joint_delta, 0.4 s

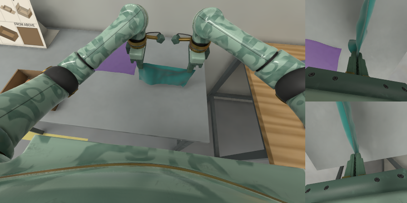R joints 69 20 -69 80 102 -118 2, 522 -109 947, 1 -1 -100, 100 2 1, 2. L joints 56 15 -49 83 96 -135 8, 518 110 948, 4 -1 -100, -100 -1 -4, 3. Torso joints 383. Base. Head 7 63. Camera 114 8 1399, 45 5 -89, 12 -99 0

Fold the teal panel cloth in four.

R500500500500500500501498 L500500500500501500501497
